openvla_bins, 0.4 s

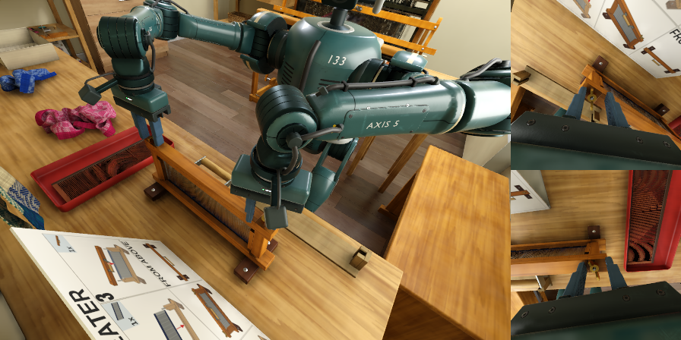R -243 -79 544, -10 70 71, -87 -41 28, 36. L 13 86 418, -10 70 71, -96 -26 12, 35. Base. Camera 537, 9 -70 -71

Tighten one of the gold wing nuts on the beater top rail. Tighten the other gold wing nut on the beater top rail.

130 129 130 128 128 128 66 130 128 130 128 128 128 65 128 128 128
